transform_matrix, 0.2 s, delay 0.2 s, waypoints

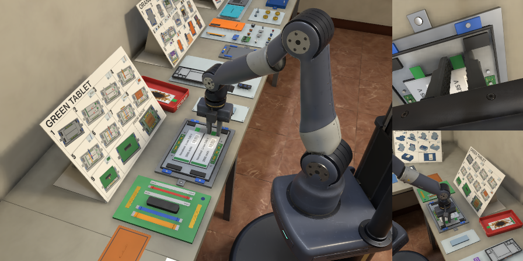R 315 -283 805, 0 0 -100, -87 50 0, 22. Camera 541 626 1673, -13 -72 -68, -98 18 0
matrix: -0.500 -0.866 -0.002 0.315 -0.866 0.500 0.000 -0.283 0.001 0.002 -1.000 0.805; gripper: 0.022

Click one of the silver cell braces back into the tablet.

matrix: -0.499 -0.867 -0.004 0.318 -0.867 0.499 0.004 -0.279 -0.001 0.006 -1.000 0.823; gripper: 0.025
